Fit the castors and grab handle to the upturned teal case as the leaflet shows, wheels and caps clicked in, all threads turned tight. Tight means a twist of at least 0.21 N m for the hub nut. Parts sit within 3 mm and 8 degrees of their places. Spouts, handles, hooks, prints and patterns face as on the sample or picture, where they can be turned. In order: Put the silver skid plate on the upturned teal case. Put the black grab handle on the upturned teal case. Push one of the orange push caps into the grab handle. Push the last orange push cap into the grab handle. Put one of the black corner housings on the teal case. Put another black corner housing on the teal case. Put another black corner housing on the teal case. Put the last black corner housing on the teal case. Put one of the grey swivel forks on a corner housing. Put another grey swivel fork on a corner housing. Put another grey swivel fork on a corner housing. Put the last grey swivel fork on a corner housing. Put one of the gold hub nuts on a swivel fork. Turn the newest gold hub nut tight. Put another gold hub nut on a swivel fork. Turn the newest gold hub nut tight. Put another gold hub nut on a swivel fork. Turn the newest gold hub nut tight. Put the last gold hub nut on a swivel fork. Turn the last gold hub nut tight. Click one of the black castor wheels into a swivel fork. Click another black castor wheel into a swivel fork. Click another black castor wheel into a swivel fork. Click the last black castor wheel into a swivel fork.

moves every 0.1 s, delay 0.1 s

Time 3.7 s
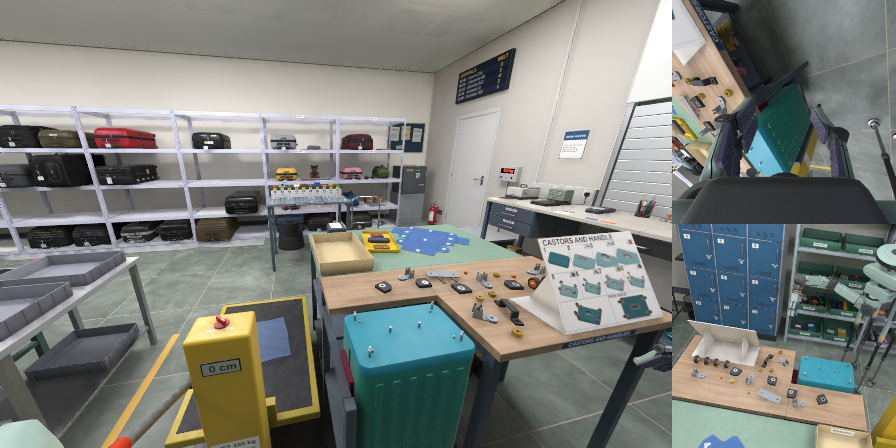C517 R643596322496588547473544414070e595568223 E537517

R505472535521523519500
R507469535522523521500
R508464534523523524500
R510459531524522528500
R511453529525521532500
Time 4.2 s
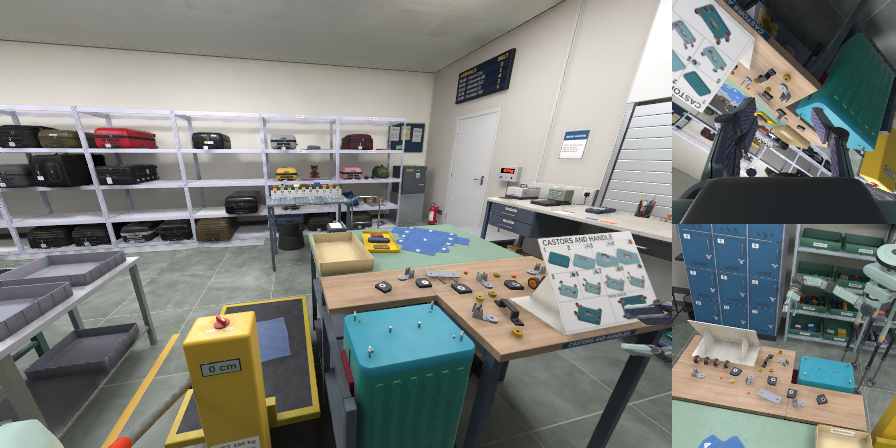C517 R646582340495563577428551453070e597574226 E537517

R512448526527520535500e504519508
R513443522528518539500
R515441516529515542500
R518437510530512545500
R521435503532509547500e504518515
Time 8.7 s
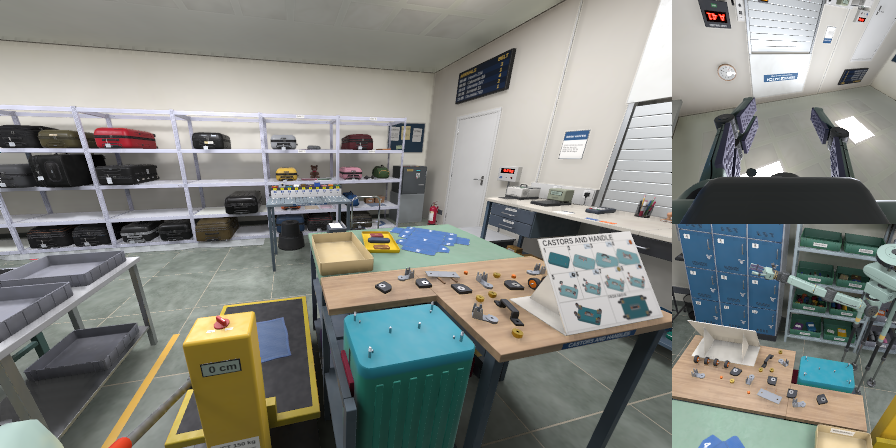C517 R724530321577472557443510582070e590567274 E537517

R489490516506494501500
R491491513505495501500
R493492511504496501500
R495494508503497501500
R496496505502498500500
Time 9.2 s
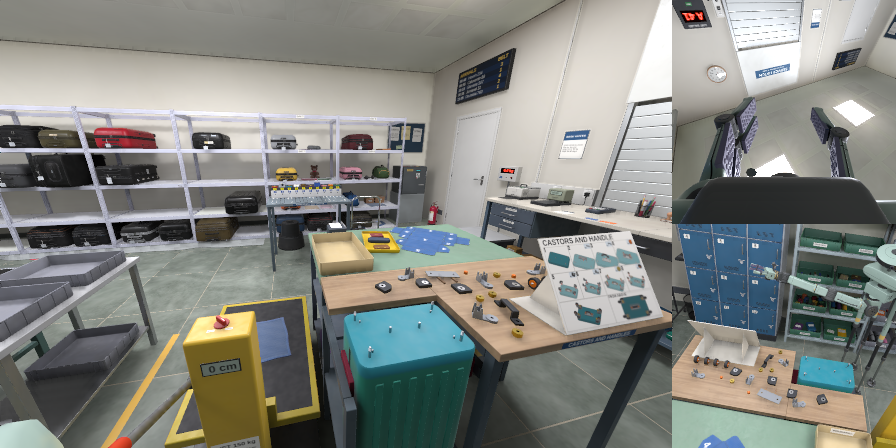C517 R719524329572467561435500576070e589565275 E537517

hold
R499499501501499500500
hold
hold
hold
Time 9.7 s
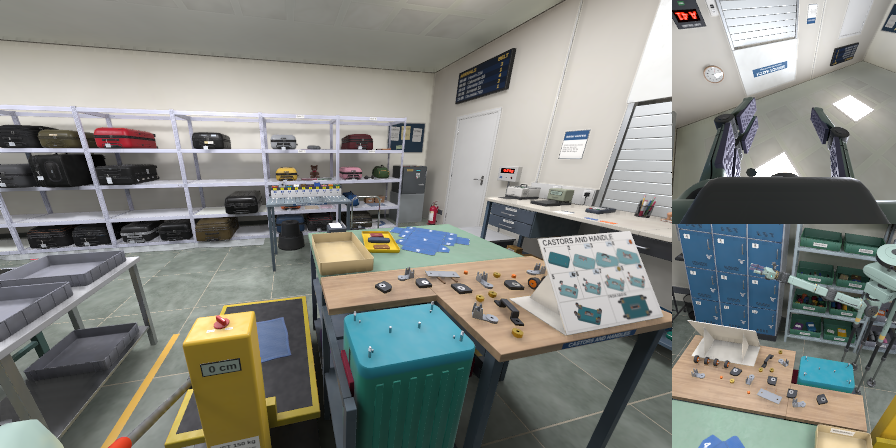C517 R718523330571466562433498574070e589565275 E537517

R500501501
R499503502498500499500
R498508506493500498500
R495516512487499496500
R493526517481499495500e495499510
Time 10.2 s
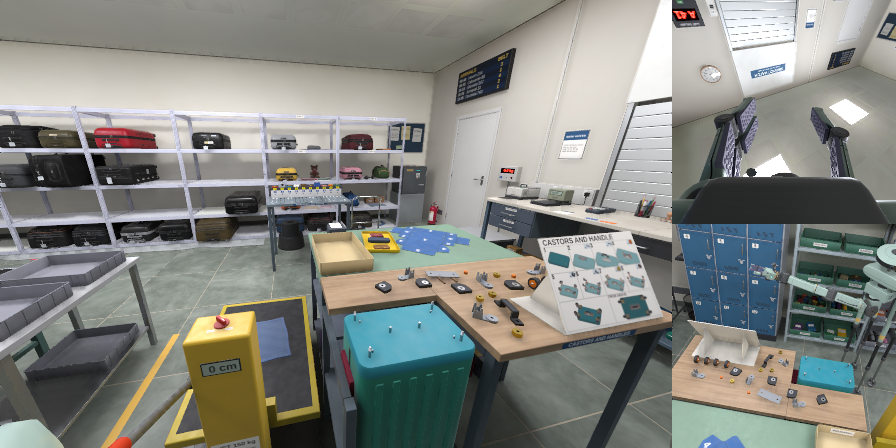C517 R718525332570469564433504574070e588565275 E537517

R490536521475498493500e492498514
R486545523469496492500e491499516
R483556522464495493500e489500520
R479565517461493494500e486500522
R473573510456491495500e484500525
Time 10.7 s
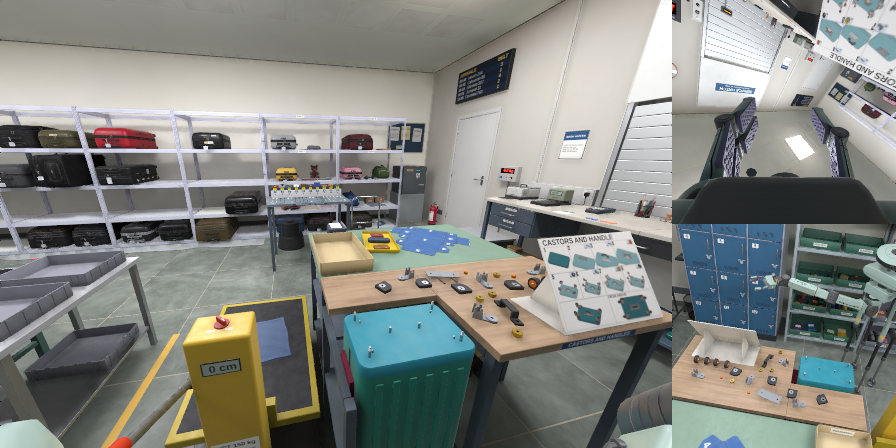C517 R711548342563498577432547557070e584565283 E537517

R469577498454490497500e484500525
R464577486453489500500e482501525
R458574473454488503500e481501525
R452567461455488507500e480501524
R448556452457489511500e481501521
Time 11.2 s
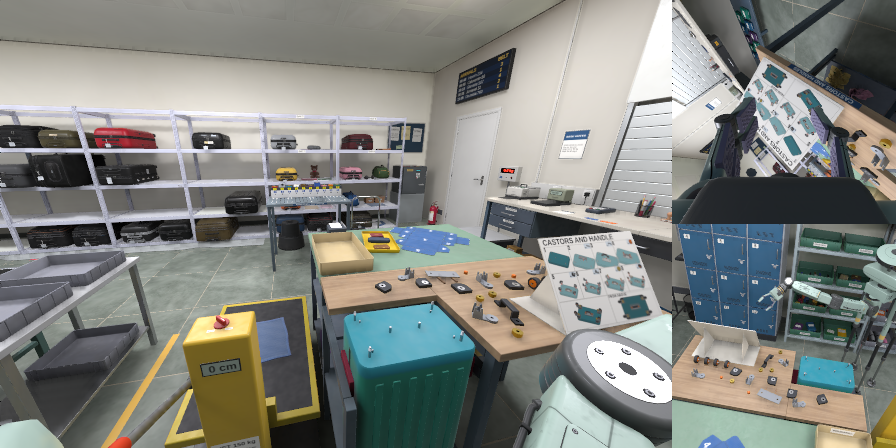C517 R693586337549557566428569493070e575565297 E537517

R443545446460490513500e479501521
R440533443465491515500e480500519
R440521445470494517500e481501516
R441511449474496517500e483502514
R446504457478497516500e485501511
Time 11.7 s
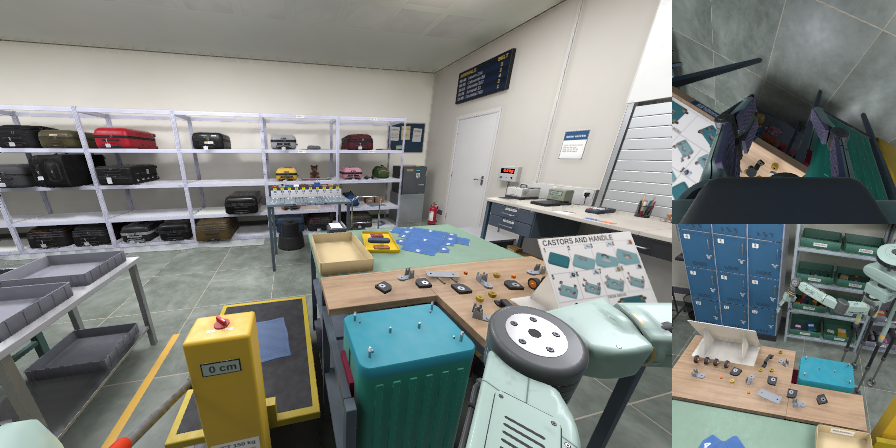C517 R662605309522595524420532449070e563566309 E537517

R452499465483498515500e486501509
R460497473487499512500e490500507
R471497481491500509500e492500505
R482498489494501506500
R493498495
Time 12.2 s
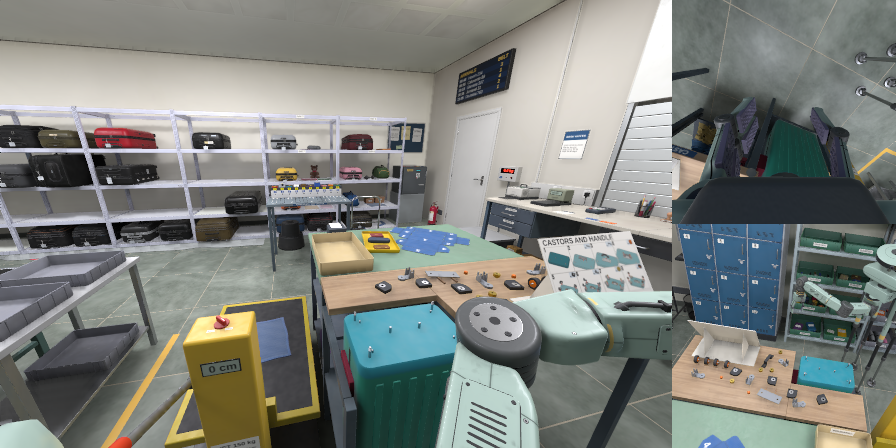C517 R641604295502600501418502443070e555566314 E537517

R499500499499500502500
R501500500
hold
R500501500
R500508500
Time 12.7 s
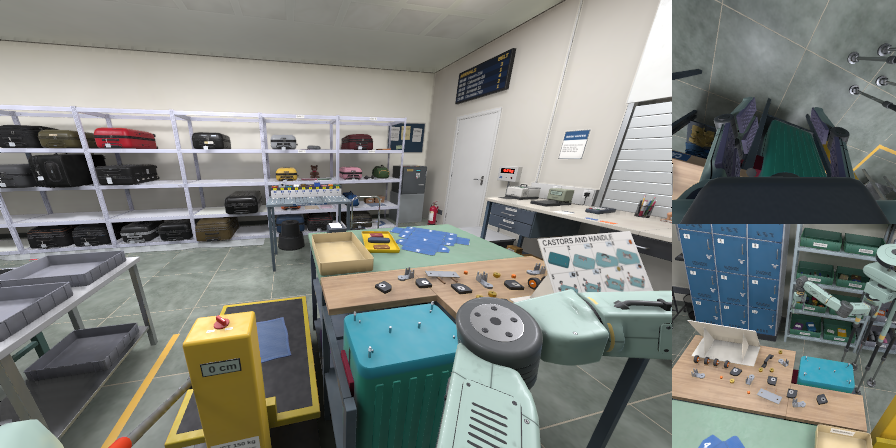C517 R640604294500600500418499443070e555566314 E537517

R500517500500499499500
R501522500
R501521501501499500500
R500515500
hold
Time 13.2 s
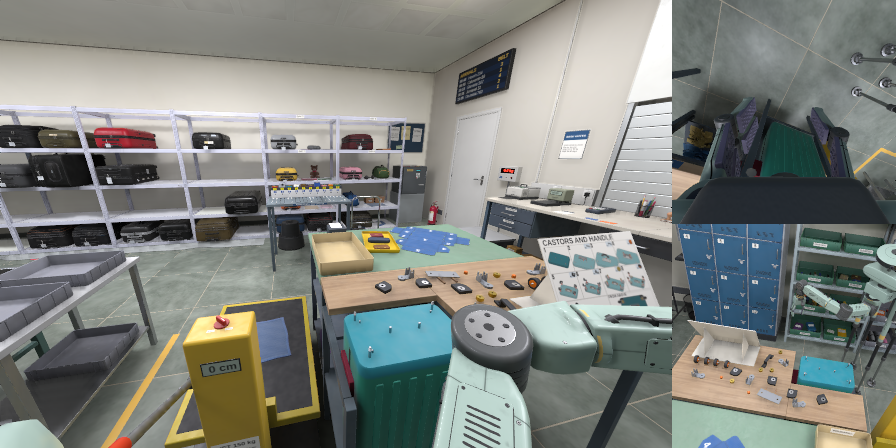C517 R641613294500600500419500442070e555570316 E537517

hold
hold
B501499501
B504497505
B509492511
B515487518
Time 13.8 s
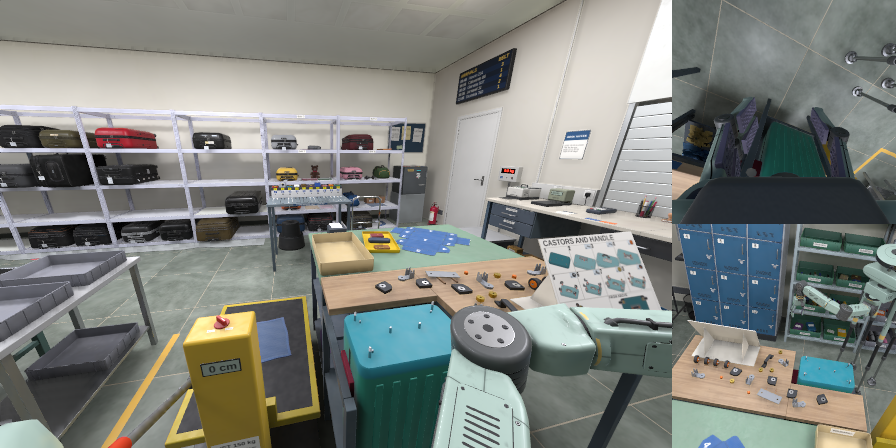C517 R640613294500600501419500442070e555571316 E537517

B520482525
B525479531
B530475537
B536471543
B540468548
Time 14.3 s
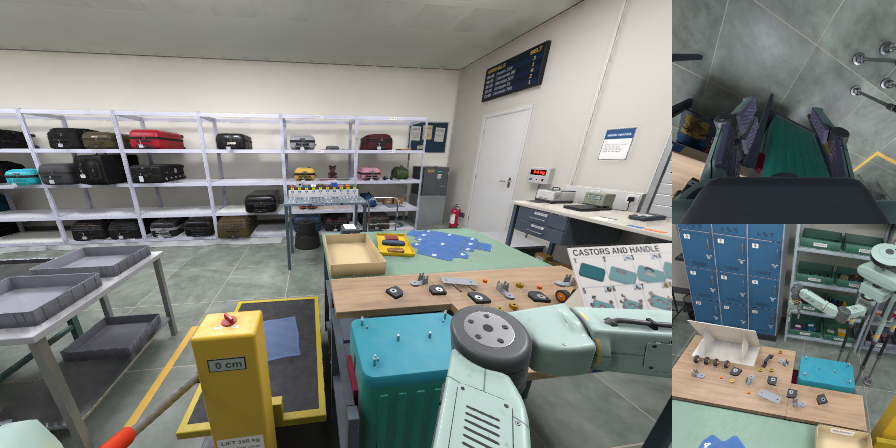C516 R641613294500600501419501442070e555571316 E537517

B543466552
B546463556
B548461559
B552458563
B553458563
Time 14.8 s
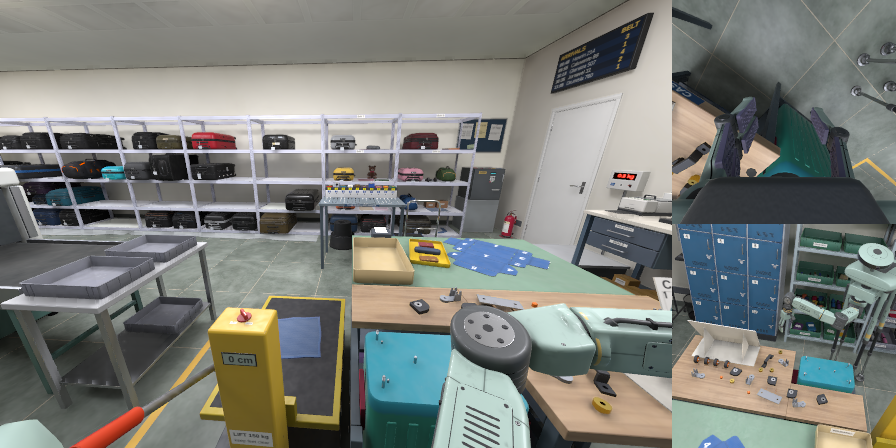C516 R641613294500600501419501442070e555571316 E537517

B554458564
B554458565
B554457565
B552459562
B550460560
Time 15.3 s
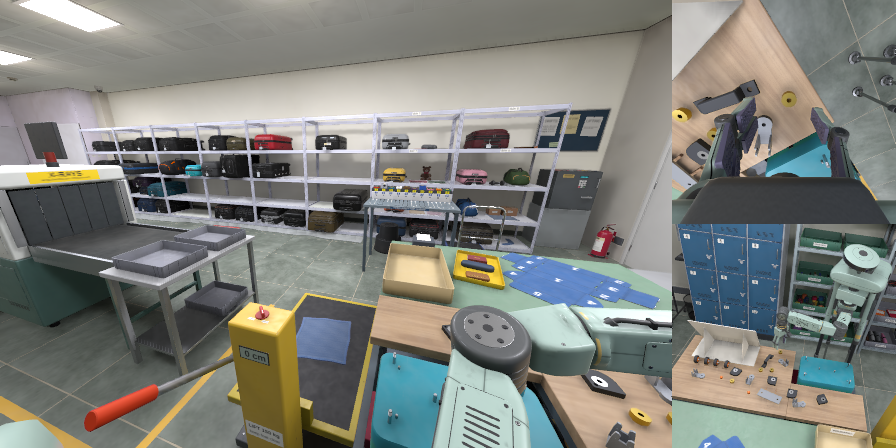C517 R640614294500600500419500442070e555571316 E537517

B549461560
B547463557
B542466551
B538469546
B534472542
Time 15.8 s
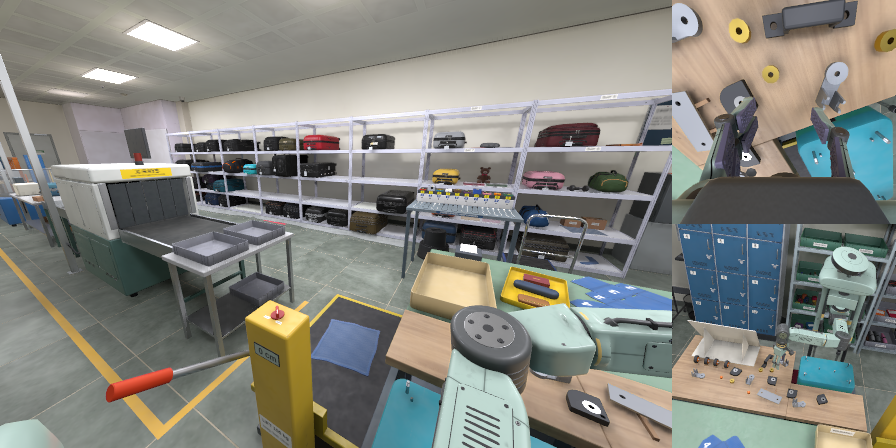C517 R640614294500600500419500442070e555571316 E537517

B530476536
B524479530
B518484523
B513489516
B508493509
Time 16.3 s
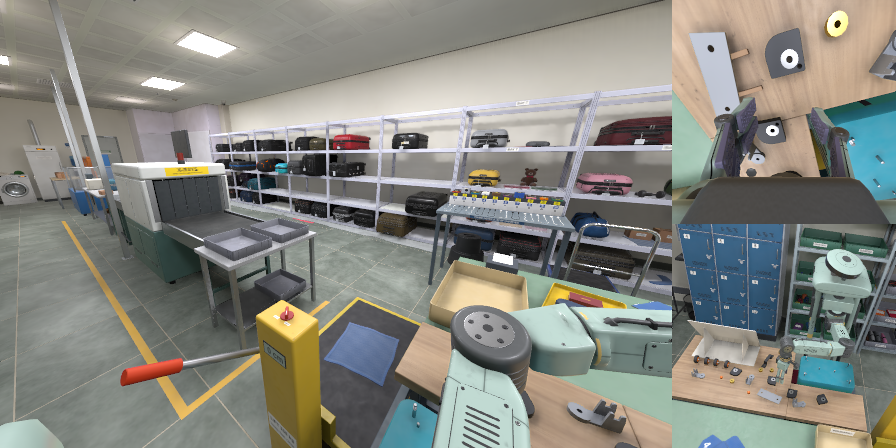C517 R640614294500600500419500442070e554571316 E537517

hold
hold
hold
hold
hold
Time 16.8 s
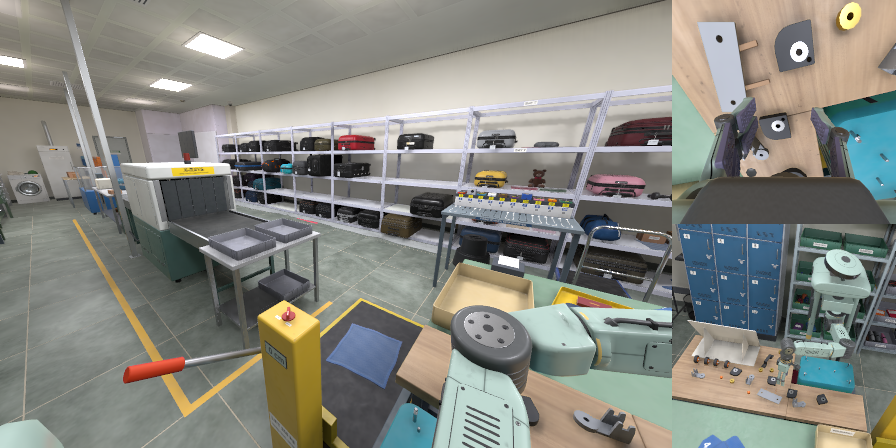C517 R641613294500600500419500442070e555571316 E537517

hold
R509500502
R519500504
R531500506
R538500508
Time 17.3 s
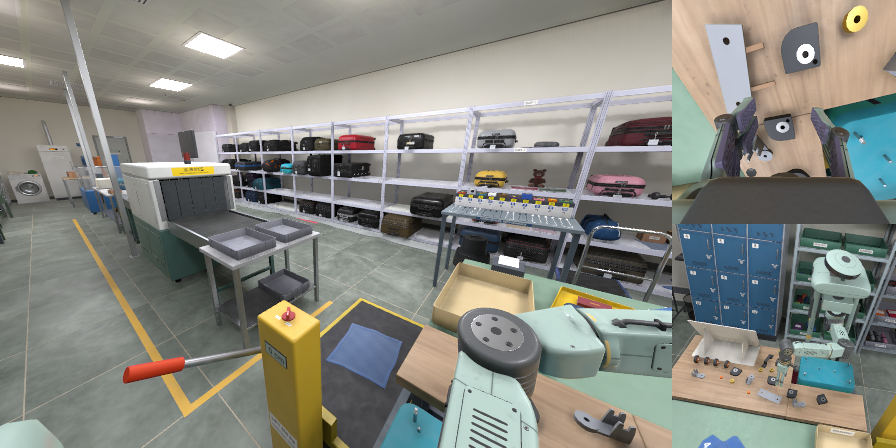C517 R644613295500600500419500442070e558571314 E537517

R541500509
R540501509
R531500507
R521500505501499499500
R512500503
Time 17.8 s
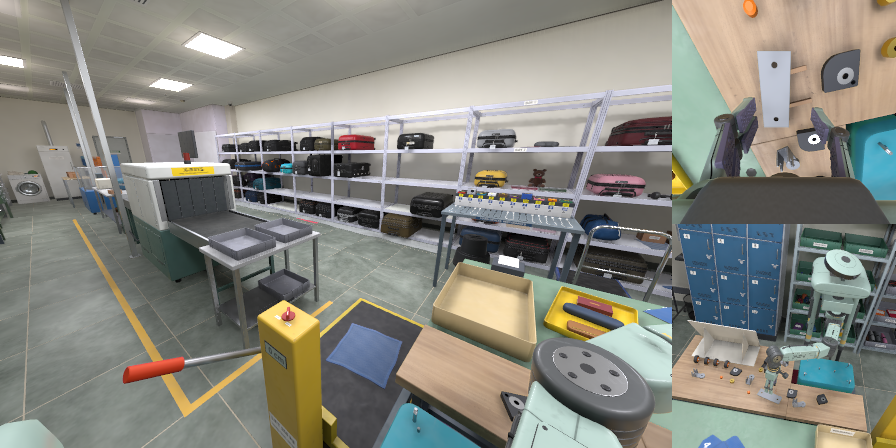C517 R663613299499600500419499442070e575572300 E537517

R506500502
R503500501
hold
hold
hold
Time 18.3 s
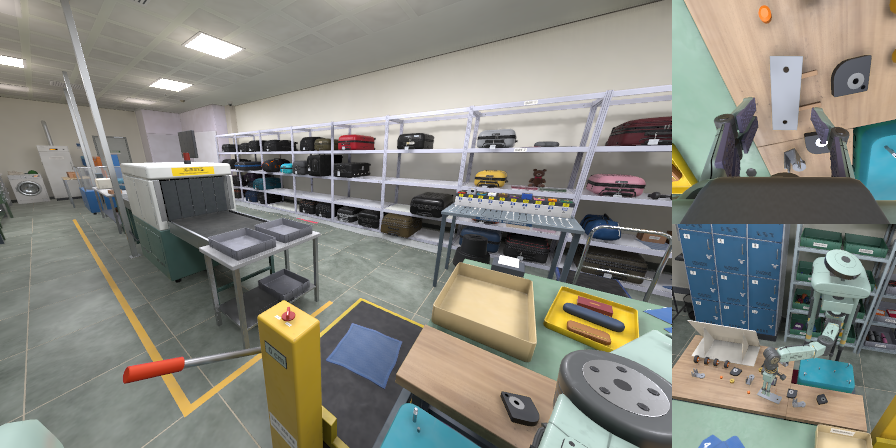C517 R666613300500600500419500441070e578572296 E537517

hold
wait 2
R499511500e498502504
R498523500e495509509
R497532501e493514512
R498531501499501500500e495515510
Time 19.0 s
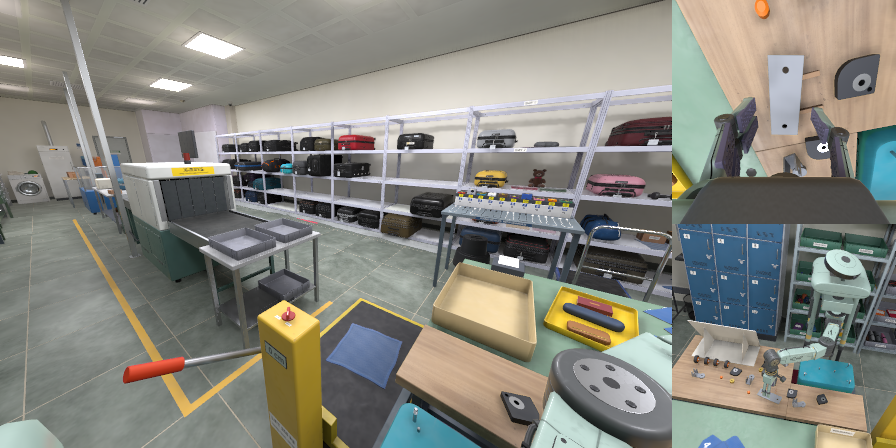C517 R666619300500600501419501441070e577574298 E537517

R498526501
R499519500500501500468
R500512500500500500500
R500506500
hold
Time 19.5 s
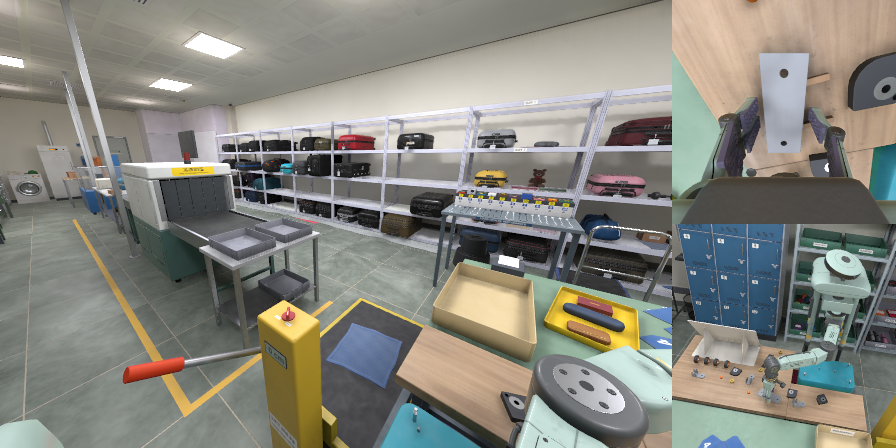C517 R665630300500600500419500442060e575580301 E537517

hold
hold
hold
hold
R495487500
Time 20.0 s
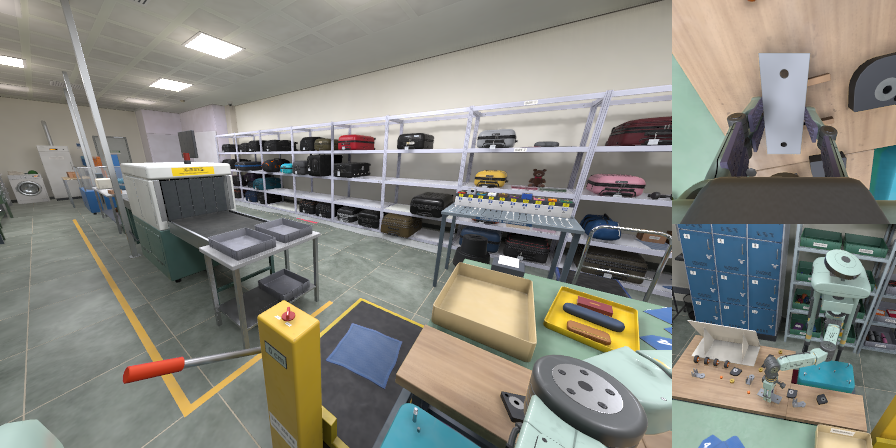C517 R665630300500600500419500442051e575580301 E537517

R488475501500499500500
R472469502500498500500e475482520
R457473502500497500500e462484530
R446479503500496501500e452487534
R444487503499495501500e451493531
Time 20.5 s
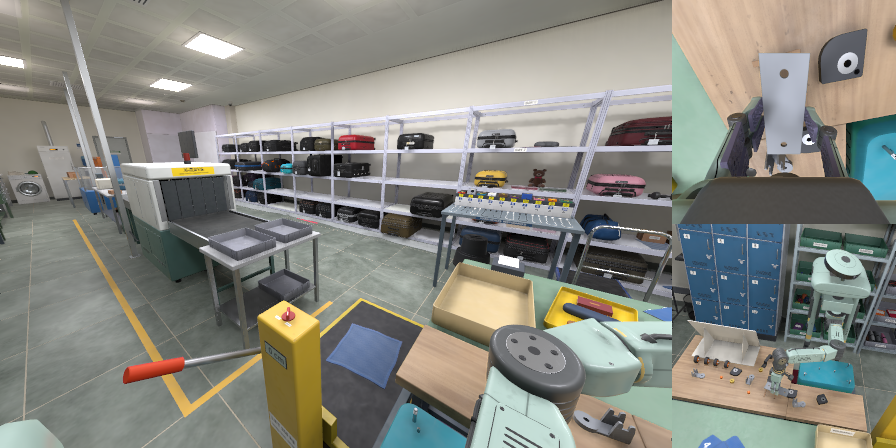C517 R652619301501600501421501439051e566574309 E537517

R442493503499495501500e448496529
R440496503499495501500e447499526
R440498503499496501500e448499521
R441500502499496501500e447499517
R442500502499496501500
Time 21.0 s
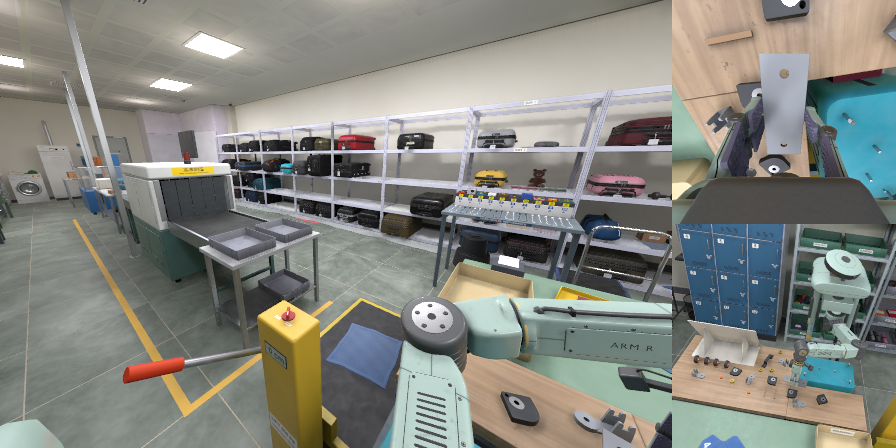C517 R622616302501600501426501433051e538572324 E537517

R441500503499495501500
R441500503499495501500e444501507
R442500503500495501500e440488500
R441501503500496501500e437486495
R441503503499496501500e439496493
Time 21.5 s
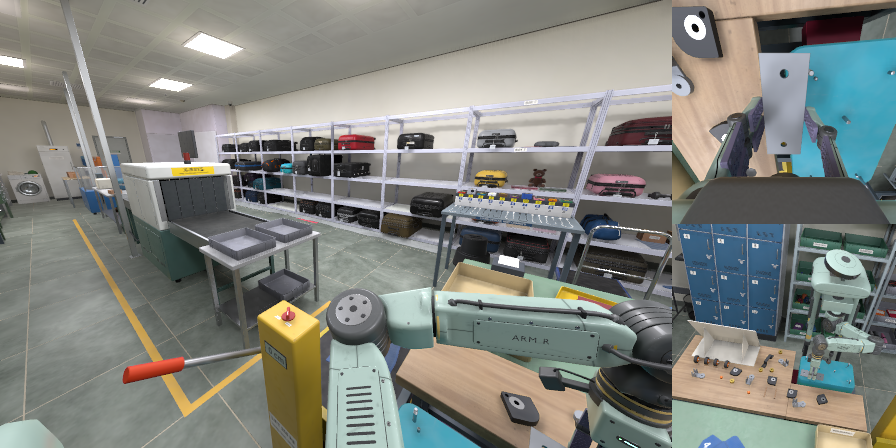C517 R592616304501600501432501427051e509571329 E537517

R442507503499495501500e441505491
R446510503499495501500e444510489
R458514502
R473515501
R488512500500499501500
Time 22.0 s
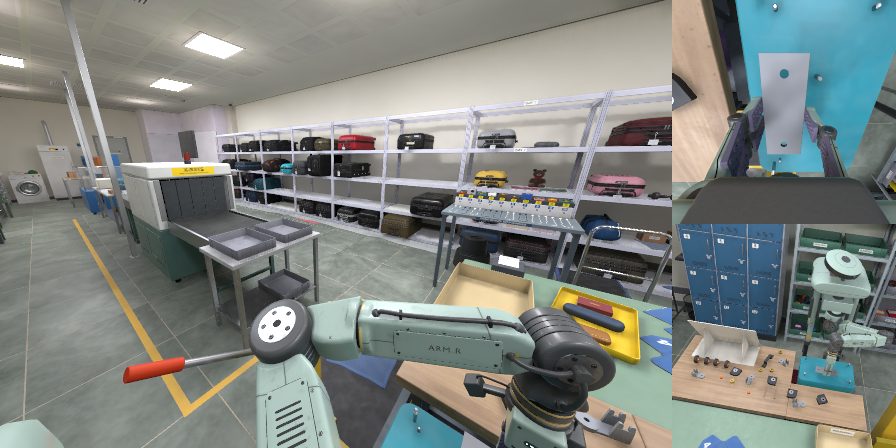C517 R567621306500600500436500423051e480573324 E537517

R495506500
hold
hold
hold
R500500500
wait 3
R493501492
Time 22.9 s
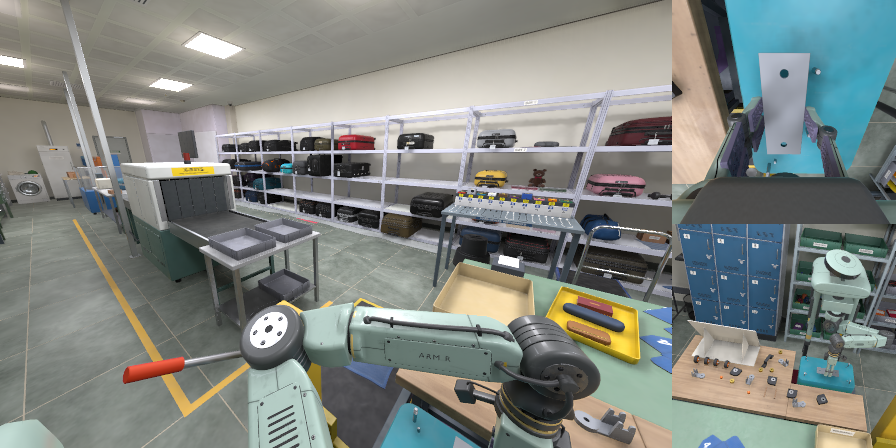C517 R564623306500600500437500422051e477575323 E537517

R486501483
R483502479
R485504482e486502495
R491508490e491503497
R496510496e495503499
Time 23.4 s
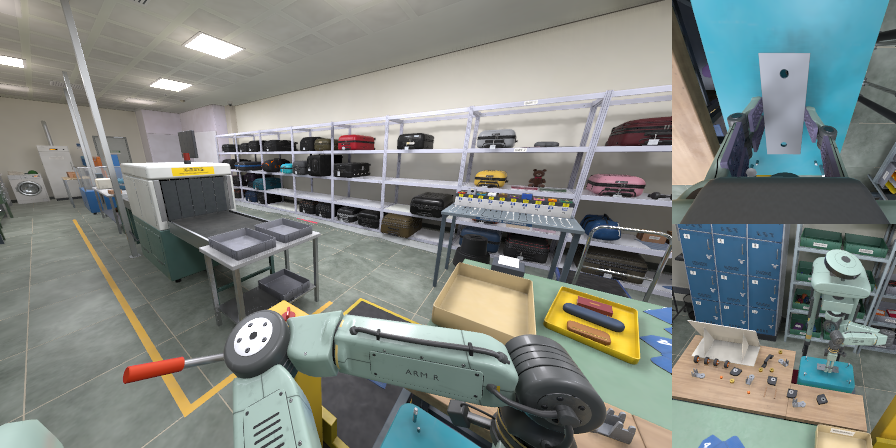C517 R558625298500600500437500422051e472576322 E537517

R500511499
R500511500
R500512500
R500512500
R500508500
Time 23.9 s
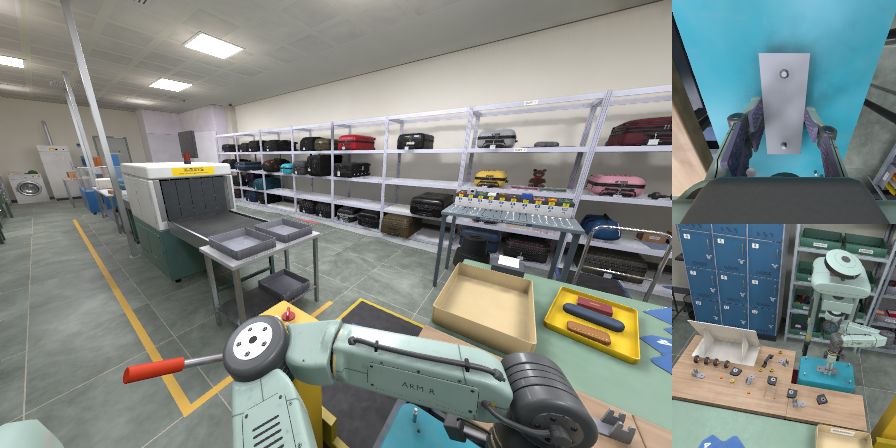C517 R557631298500600500437500422051e471579322 E537517

hold
hold
R500500500500500500500
R500500500500500500511
hold
hold
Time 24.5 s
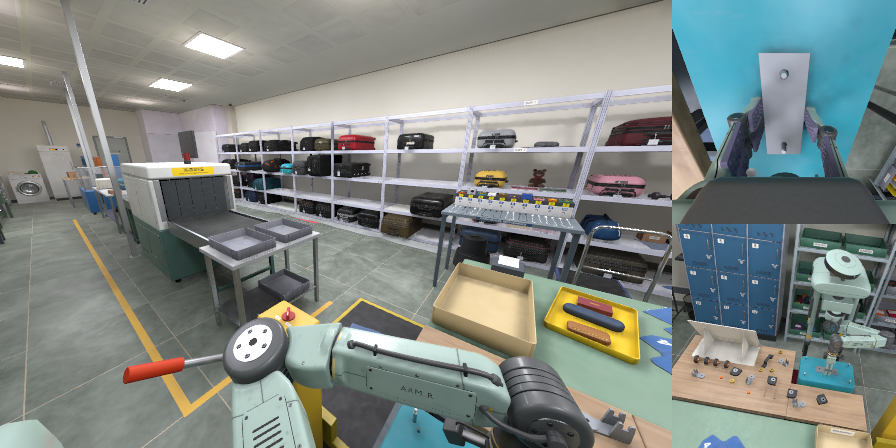C517 R557632298500600500437500422053e471580322 E537517

hold
hold
hold
R502488498500499500500
R506476495500497500480
R517469487500492500500e522474505
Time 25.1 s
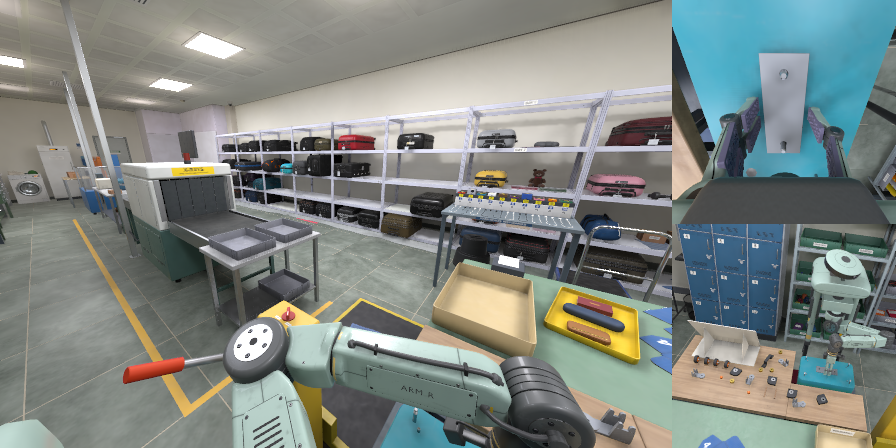C517 R558630297500600500438500422062e471579322 E537517

R528470479500487500500e536464506
R536477472500484500500e546464507
R539484470500482500500e551467505
R540491469499482500500e553474503
R540495469499481500500e557489505
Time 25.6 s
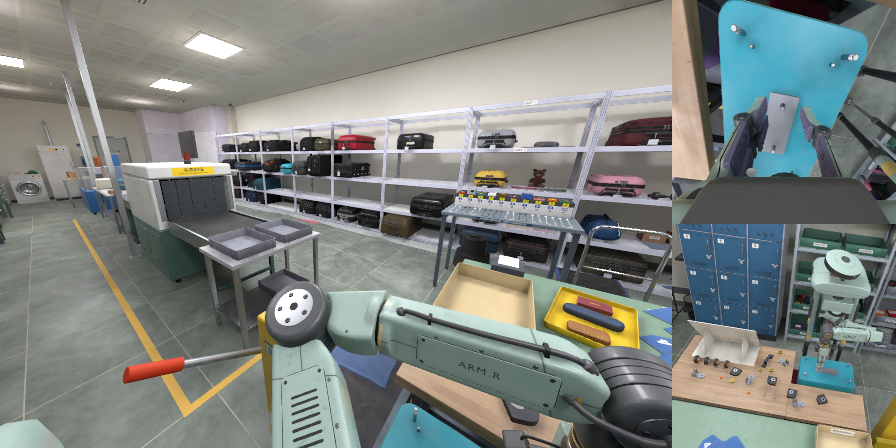C517 R571617286500600501457501410042e490563324 E537517

R540498469500481499500e560504506
R540500469500481499500e560507503
R541501468500481499500e558500497
R540500468500481499500e557502493
R539500469500482499500e553501489
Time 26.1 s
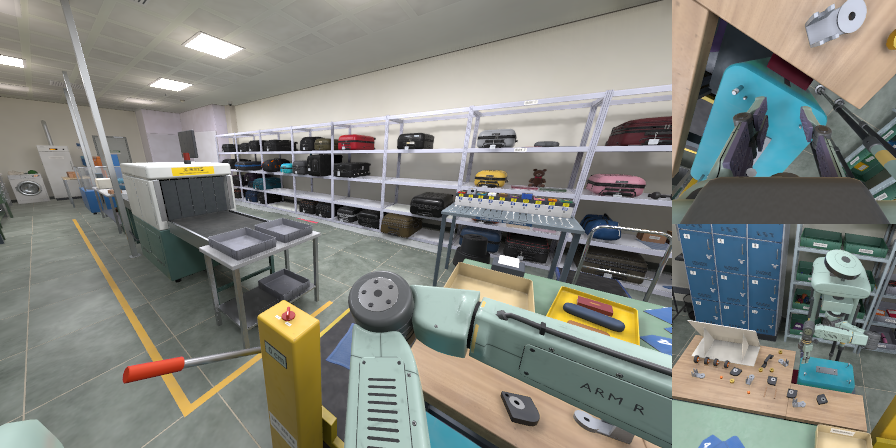C517 R592616270500600500489500401042e521560324 E537517

R540501469499481500500e551498485
R541500469499481500500e552504483
R540500469500481499500e549506481
R539501469500482499500e544500477
R539500470500482499500e540494473
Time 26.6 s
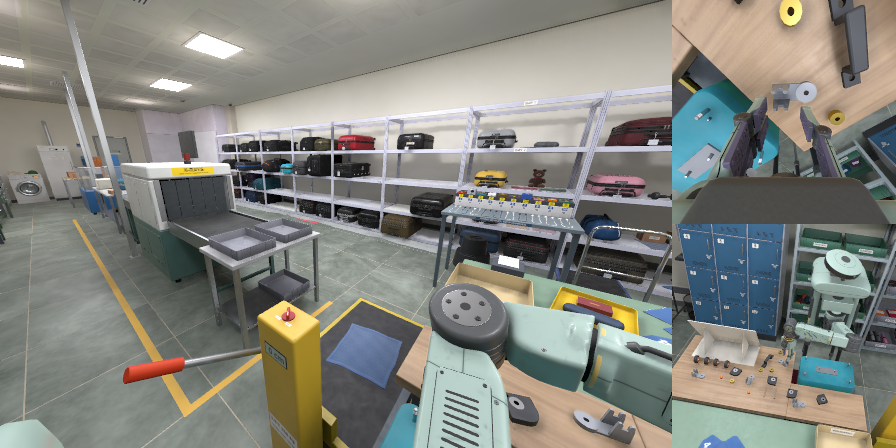C517 R613616253499600500523500403042e549562316 E537517

R540499469500481499500e541503473
R538500471500482499500e540512474
R531501476500485499500e531509477
R521501484500490499500e518500483
R512500492500495499500e509499491
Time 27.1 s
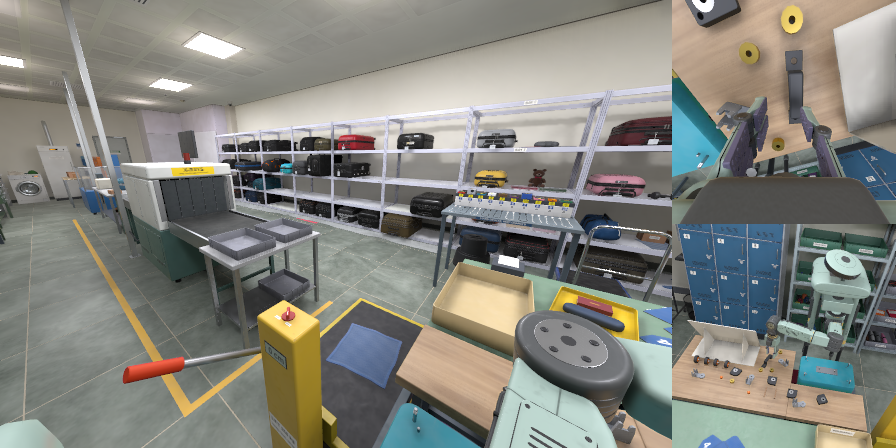C517 R632616238499600500551501414042e569563302 E537517

R506500496500498499500
hold
hold
hold
hold
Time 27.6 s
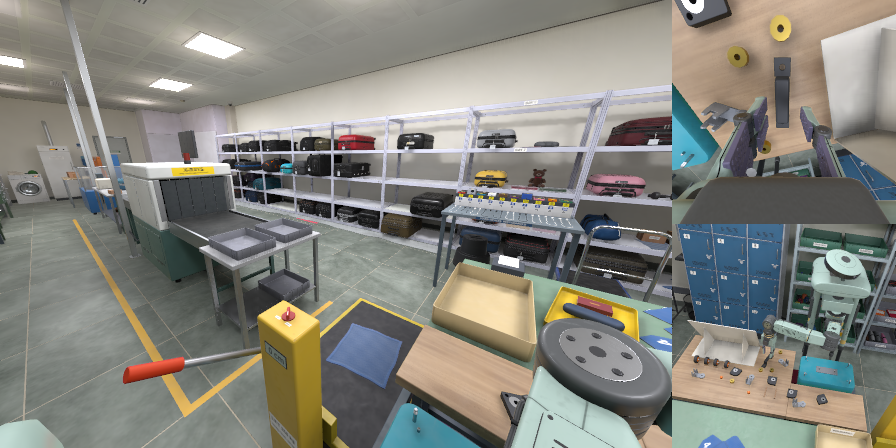C517 R635616235500600500556500417042e572563299 E537517

hold
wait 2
R500510501
R499520502
R499525503
R500520501500500500467
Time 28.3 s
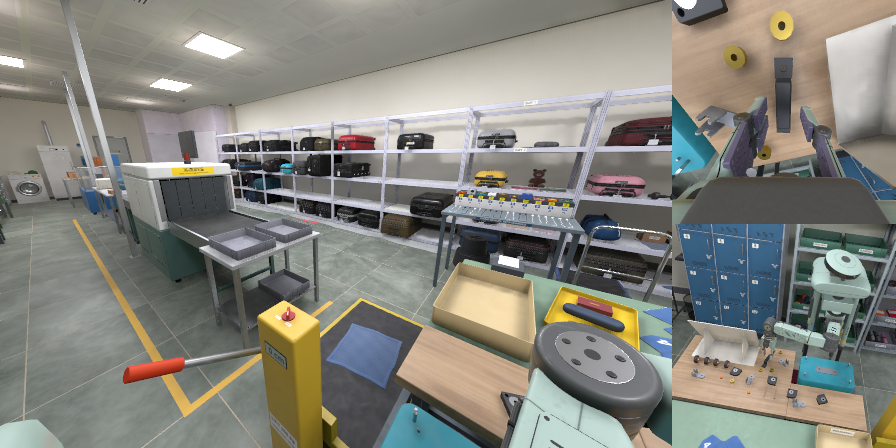C517 R635622236500600500555500417042e572565300 E537517

R500513500
R500507500
hold
hold
hold
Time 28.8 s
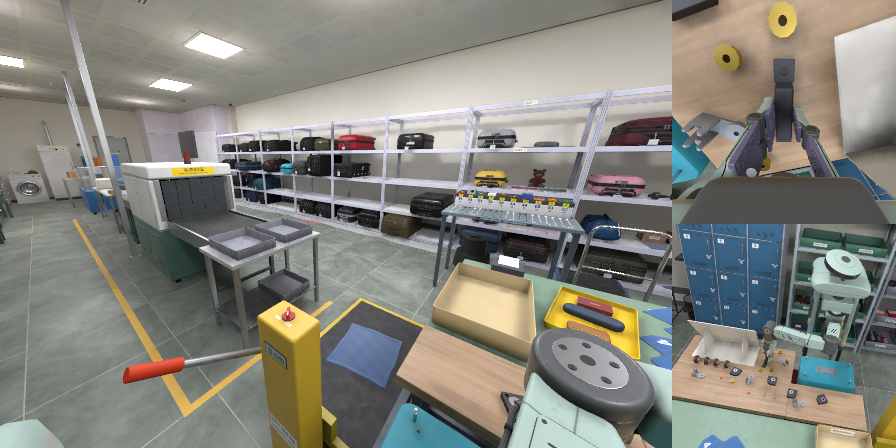C517 R635627236500600500555500417021e572569301 E537517

hold
hold
R498487502500501500500e496491500
R494475506500502500500e491486503
R484467516500506500500e480484512
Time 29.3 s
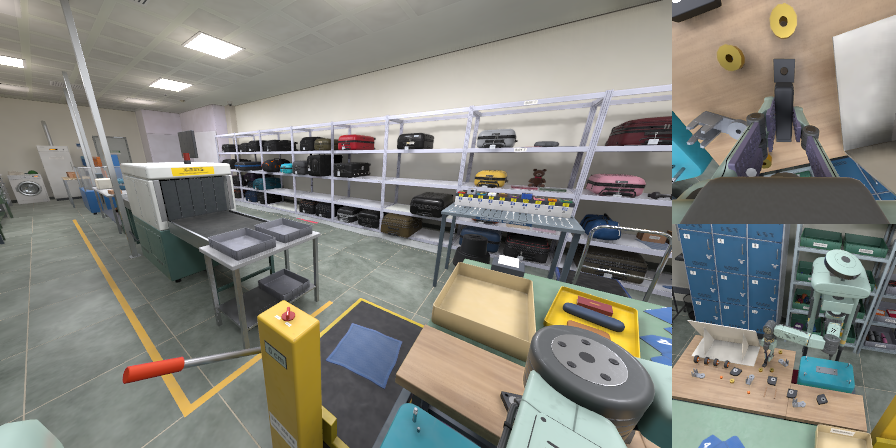C517 R634623237500600500555500416021e572567301 E537517

R473469525500510500500
R465475533500513500500
R461484536500514501500
R460491538500515501500e456504529
R460495538500516501500e454506527
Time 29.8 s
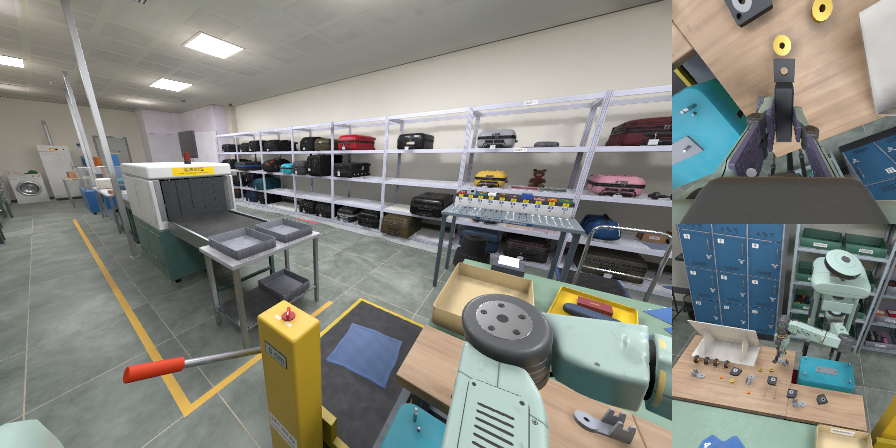C517 R619611251501600500537499407021e557563312 E537517

R458497539500516501500e452511526
R458500539500516501500e452515523
R458501540500516501500e445507519
R459501540500516501500e441499513
R459500539501515501500e441502510
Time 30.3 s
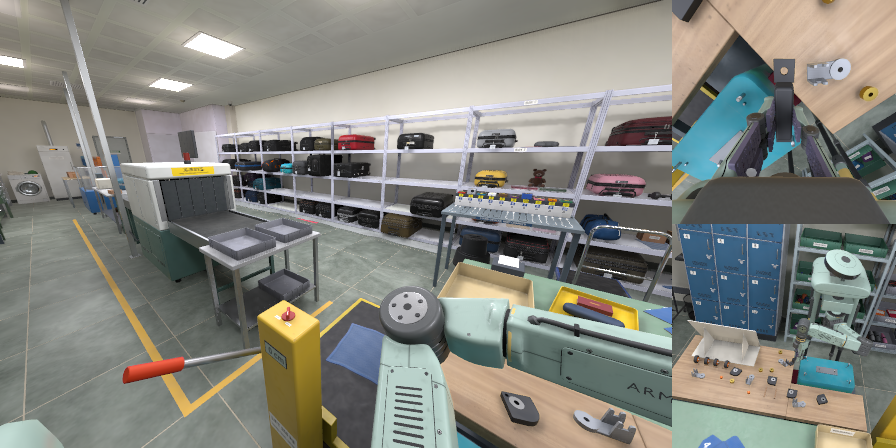C517 R598610271501600499510499401021e531568325 E537517

R459500538501515501500e440501505
R459500538500516501500e440502501
R459500539500516501500e438499496
R459500539500516500500e439495489
R459500539500515500500e440497486
